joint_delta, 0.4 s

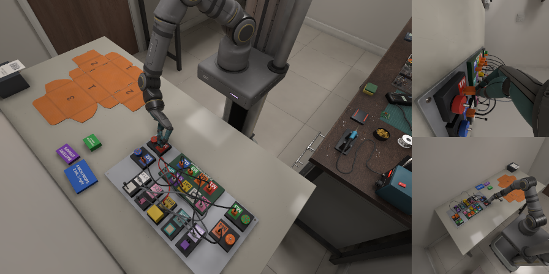R joints 21 46 8 108 -94 -53 -19, 526 58 54, 66 23 -72, -15 97 17, 0, tips 8 41 103, 14 50 107, 5 38 61. Torso joints 581. Base. Camera 748 437 696, -45 -36 -82, -67 74 5

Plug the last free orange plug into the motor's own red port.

R501531496476491493500500t505505499i502483495m500500497 T499 B500500500
